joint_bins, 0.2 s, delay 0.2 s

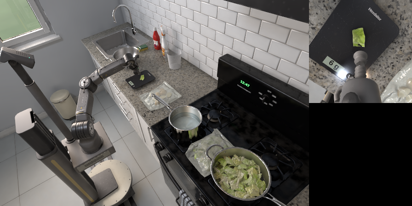R joints 116 -69 79 77 90 89 111, 625 240 1001, 34 22 -91, 79 -60 15, 40. Torso joints 373. Base. Camera 167 -1003 1927, 28 66 -70, 85 -51 -14

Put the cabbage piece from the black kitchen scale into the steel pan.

128 127 140 127 123 115 130 0 128 128 128 128
